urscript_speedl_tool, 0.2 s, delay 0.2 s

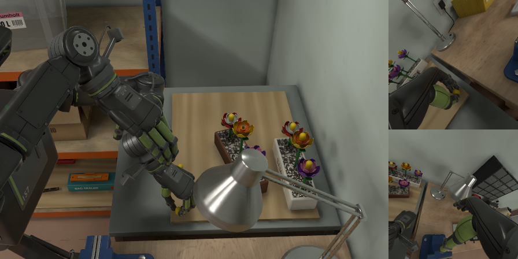R -94 603 575, 1 100 0, 93 0 -37, 96, tips 15 -12 123, 21 106 124, 4 106 125, -13 107 122, -28 104 102. L -42 952 671, 0 100 -1, -93 0 38, 8, tips 15 -34 124, 24 -58 126, 6 -57 125, -10 -41 57, -22 -41 52. Base. Camera 998, 0 70 71, 100 0 0

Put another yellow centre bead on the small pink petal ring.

speedl(in_tool([0.000, 0.000, 0.000, 0.00, 0.00, 0.00]), a=5) # right
rq_move(0) # right
set_thumb([0.000, 0.000, 0.000]) # right
set_index([0.000, 0.000, 0.000]) # right
set_middle([0.000, 0.000, 0.000]) # right
set_ring([0.000, 0.000, 0.000]) # right
set_little([0.000, 0.000, 0.000]) # right
speedl(in_tool([-0.117, -0.104, -0.175, 0.00, 0.00, 0.12]), a=5) # left
rq_move(255) # left
set_thumb([0.000, -0.008, -0.007]) # left
set_index([0.000, 0.000, 0.000]) # left
set_middle([0.000, 0.000, 0.000]) # left
set_ring([-0.005, -0.005, -0.005]) # left
set_little([0.000, 0.000, 0.000]) # left
set_base([0.000, 0.000, 0.00])
